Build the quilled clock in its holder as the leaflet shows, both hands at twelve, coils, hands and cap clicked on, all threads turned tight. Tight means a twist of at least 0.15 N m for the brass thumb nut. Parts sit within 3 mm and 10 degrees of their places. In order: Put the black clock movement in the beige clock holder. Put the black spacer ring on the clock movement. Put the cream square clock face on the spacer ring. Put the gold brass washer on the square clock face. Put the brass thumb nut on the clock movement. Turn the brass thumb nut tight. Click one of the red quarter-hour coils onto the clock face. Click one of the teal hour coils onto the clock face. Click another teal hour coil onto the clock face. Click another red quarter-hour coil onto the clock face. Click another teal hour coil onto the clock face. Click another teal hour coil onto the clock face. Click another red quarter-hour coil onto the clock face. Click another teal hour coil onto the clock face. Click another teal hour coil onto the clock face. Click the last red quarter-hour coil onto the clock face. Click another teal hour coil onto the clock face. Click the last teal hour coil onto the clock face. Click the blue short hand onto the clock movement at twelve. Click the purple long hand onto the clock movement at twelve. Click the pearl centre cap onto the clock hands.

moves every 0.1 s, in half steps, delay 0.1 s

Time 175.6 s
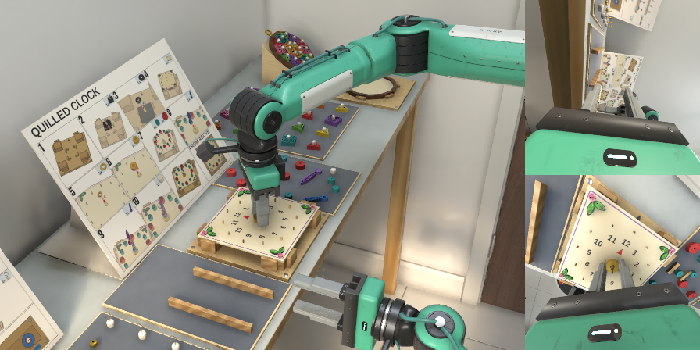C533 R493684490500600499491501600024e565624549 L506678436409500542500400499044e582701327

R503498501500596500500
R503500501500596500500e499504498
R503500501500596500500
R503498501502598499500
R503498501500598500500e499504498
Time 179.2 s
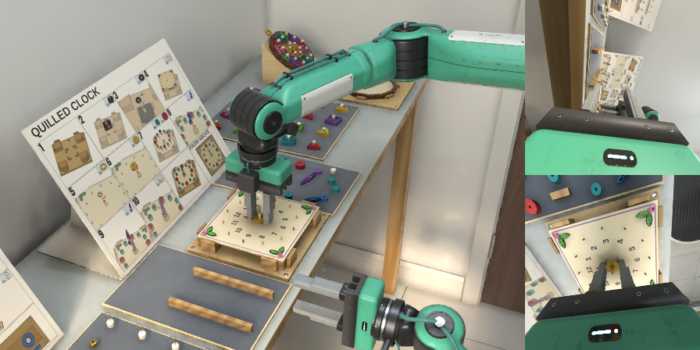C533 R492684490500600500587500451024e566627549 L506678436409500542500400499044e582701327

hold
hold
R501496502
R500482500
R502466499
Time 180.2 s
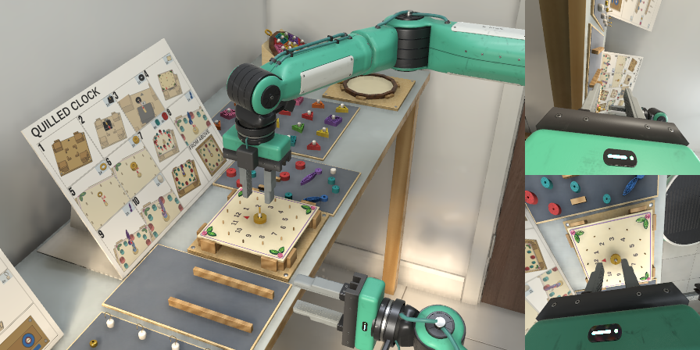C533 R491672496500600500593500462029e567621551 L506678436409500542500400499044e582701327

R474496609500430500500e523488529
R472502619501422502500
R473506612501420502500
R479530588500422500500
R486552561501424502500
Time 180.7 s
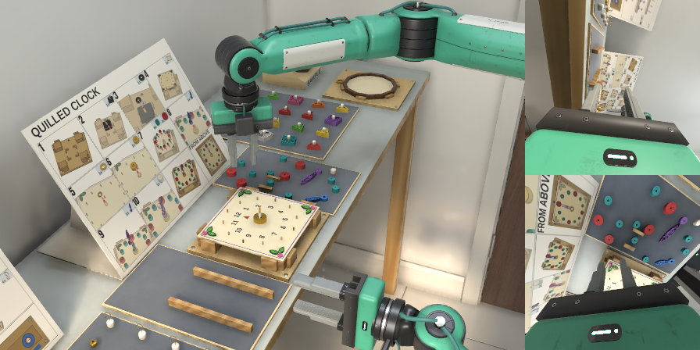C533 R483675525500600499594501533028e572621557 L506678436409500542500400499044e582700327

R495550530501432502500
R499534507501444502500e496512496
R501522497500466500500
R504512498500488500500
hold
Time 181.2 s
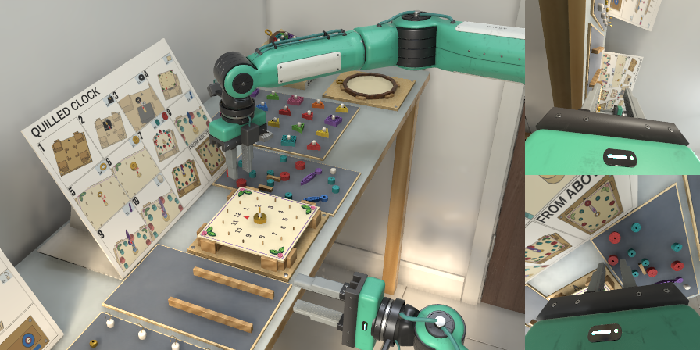C533 R482685528499600499573501569028e572625557 L506678436409500542500400499044e582700327

R503500501
hold
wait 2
R500512500
R500524500500498500500
R503522501
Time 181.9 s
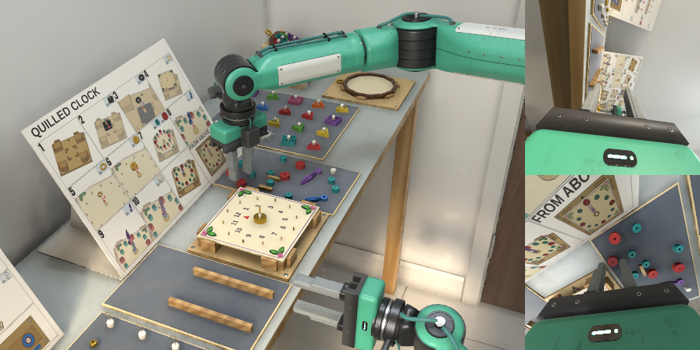C533 R482687529499600499573501569028e572627557 L506678436409500542500400499044e582700327

R503514501
R502506499
R502502499
hold
R503498501500500500472
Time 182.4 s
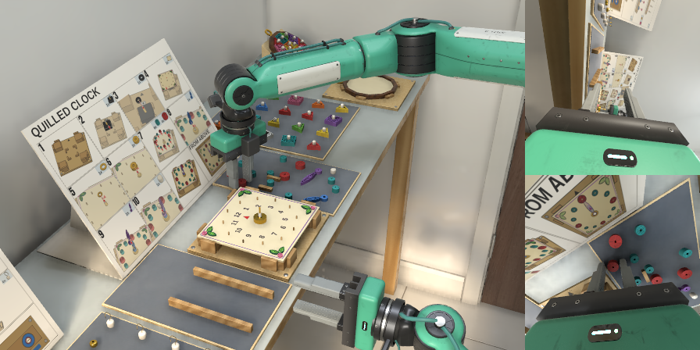C533 R482690529499600499572501569028e572628556 L506678436409500542500400499044e582700327

hold
hold
hold
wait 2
R502486499
R502472499
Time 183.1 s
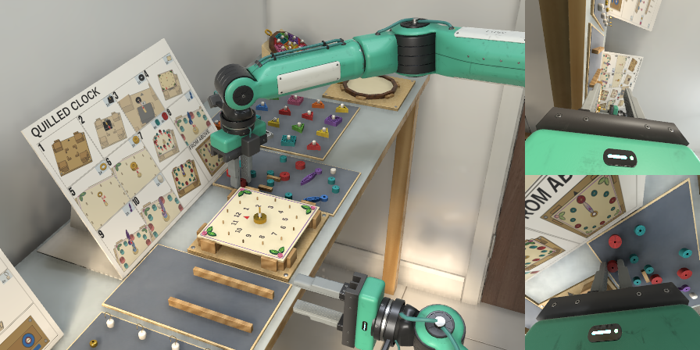C533 R482690529499600499572501569019e572628557 L506678436409500542500400499044e582700327

R502462499
R502458499
R502448490500496500500
R498442474500490500500e488466490
R494450443502484499500
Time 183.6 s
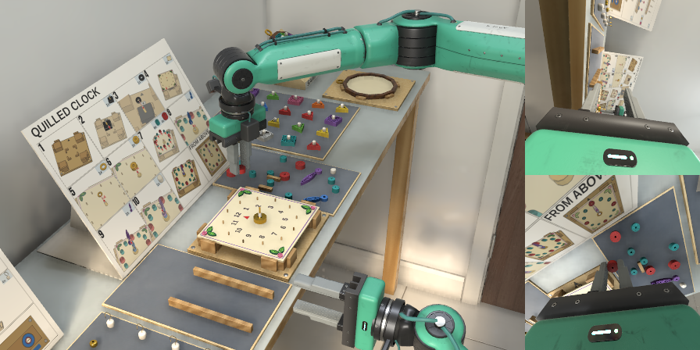C533 R482678527499600499570502571019e571621556 L506678436409500542500400499044e582701327

R489464416502480499500
R484482401500478500500
R485496402500476500500
R489512416500476500500e469506451
R492522435500478500500e474510457
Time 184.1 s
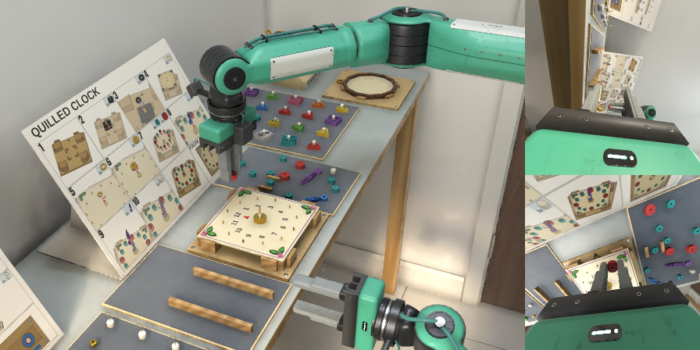C533 R478673503500600500554500584019e562620544 L506678436409500542500400499044e582701327

R497528466500480500500e485512474
R502530490500484500500
R503520501
R503512501500496500500
R503506501500498500500
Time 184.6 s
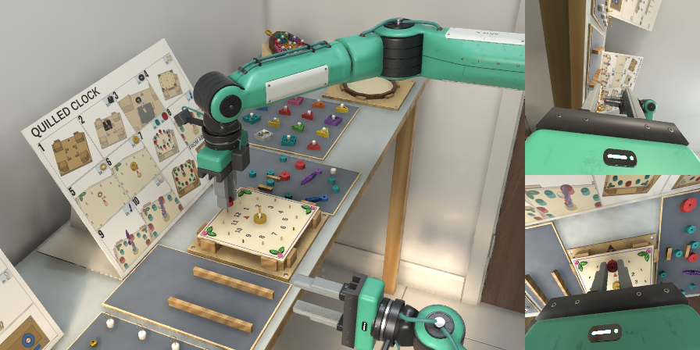C533 R477680497500600500542500591019e560622540 L506678436409500542500400499044e582701327

hold
hold
R503498501
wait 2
R503500501
R502504499499500503500
R500508500
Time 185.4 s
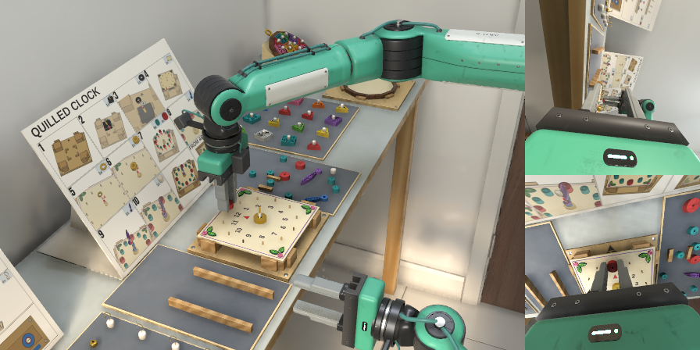C533 R477681497500600499542501591019e560623541 L506678436409500542500400499044e582701327

R501508502
R503504501
hold
hold
R503510501
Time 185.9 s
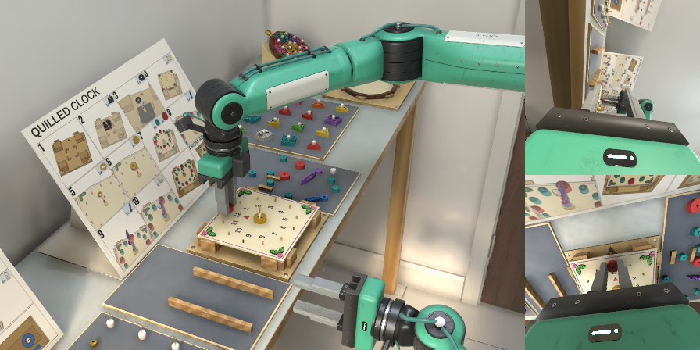C533 R477683497499600499542501591019e560624541 L506678436409500542500400499044e582701327

R502520499
R502516499
hold
R504504500
R504494500
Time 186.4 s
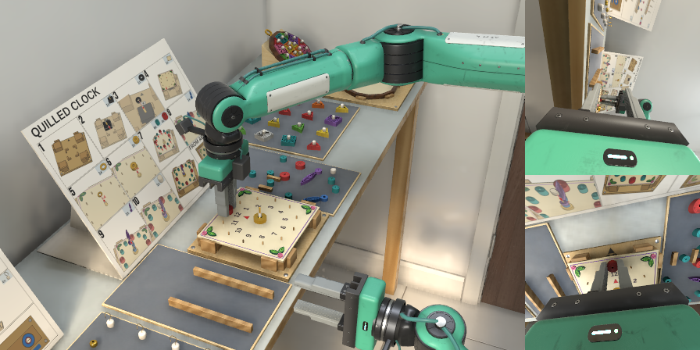C533 R477684497499600499542501591019e560625541 L506678436409500542500400499044e582701327

R504490500
R504488500
hold
hold
hold
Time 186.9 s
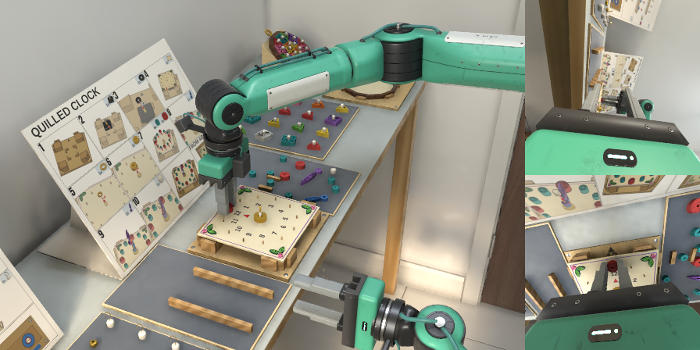C533 R477683497499600499542501591019e560624541 L506678436409500542500400499044e582701327

R502502499
R502504499
R503502501
R503500501500500500510
R503498501500500500507
hold
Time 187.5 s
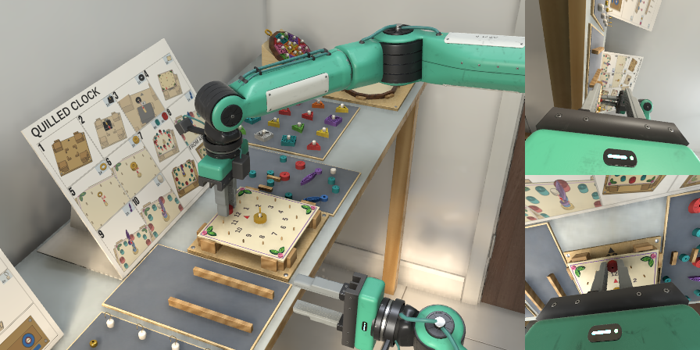C533 R477684497500600499542501591029e560625541 L506678436409500542500400499044e582701327

R503498501
R503496501
R503478501
R504458504
R512450528
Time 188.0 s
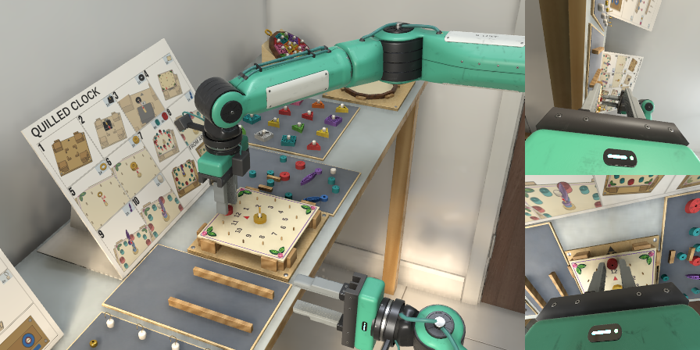C533 R477679497500600499542501591026e560623541 L506678436409500542500400499044e582701327

R520452557500500500496e521470539
R527468590
R533486611
R536496623500502500500
R535506616e554502560
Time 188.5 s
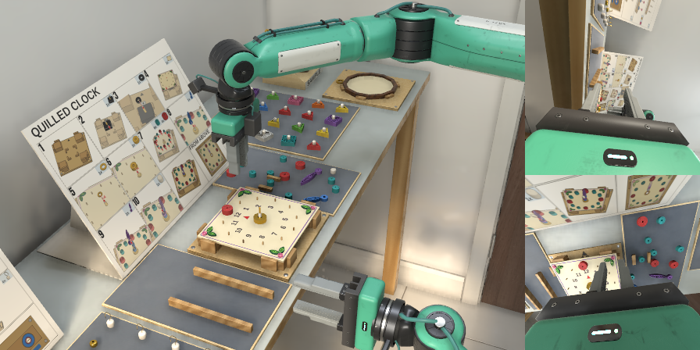C533 R484673522499600499542501591022e572619557 L506678436409500542500400499044e582701327

R527530590
R520552562
R511550530
R504534509
R500520500
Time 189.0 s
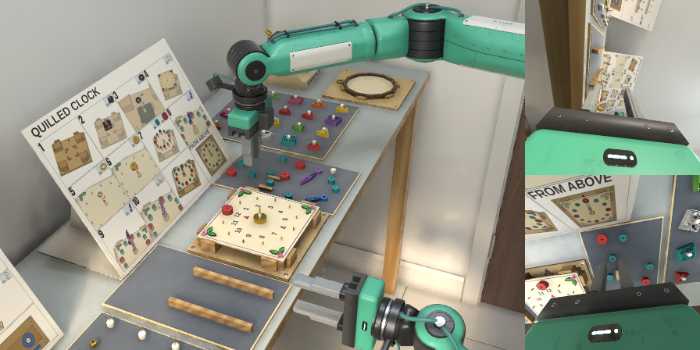C533 R488683537499600499542501591022e578624564 L506678436409500542500400499044e582701327

R502512499
R502504499
R502500499
R502500499
hold
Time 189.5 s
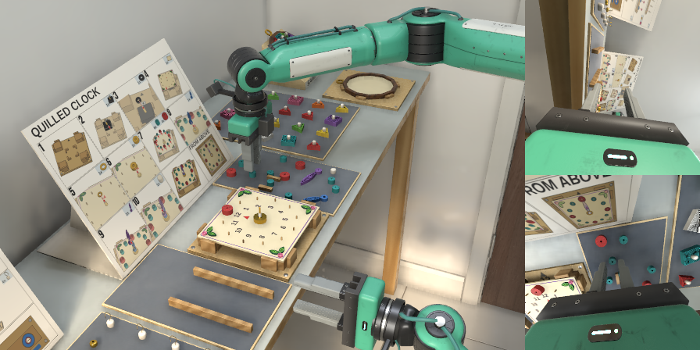C533 R488685537499600499543501590022e578625564 L506678436409500542500400499044e582701327

hold
hold
R500510500
R500522500
R501522502
R503514501
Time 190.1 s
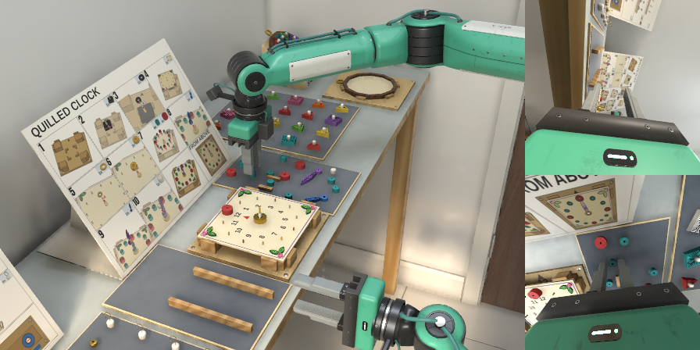C533 R488689537500600499543501590022e578627563 L506678436409500542500400499044e582701327

R502506499
R502502499
hold
R502498499500500500478
hold
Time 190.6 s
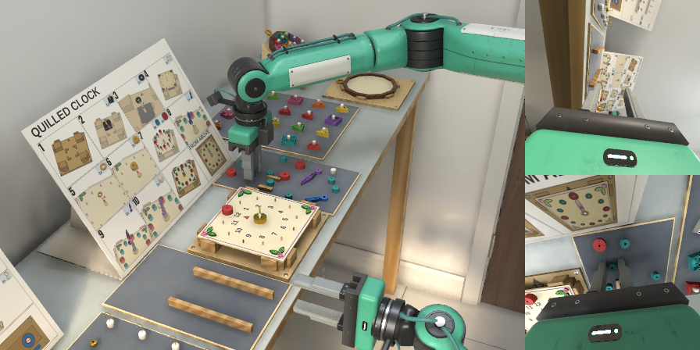C533 R488691537499600499543501590020e578628563 L506678436409500542500400499044e582701327

hold
hold
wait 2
R502478499
R501456497e498476501
R502440490e496466500
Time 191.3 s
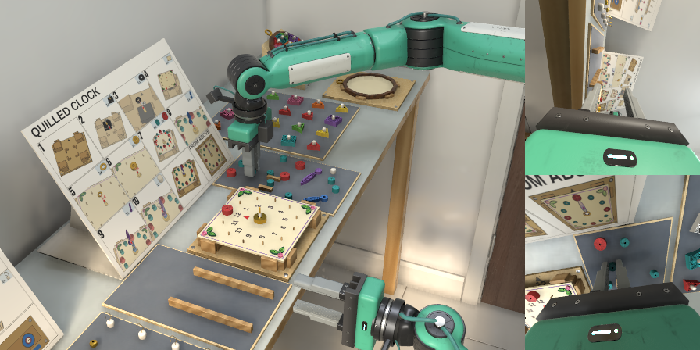C533 R487686537499600499543501591014e578625563 L506678436409500542500400499044e582701327

R499434476
R493440445500502500500
R489454414
R486474395500504500500
R485492394e455494449
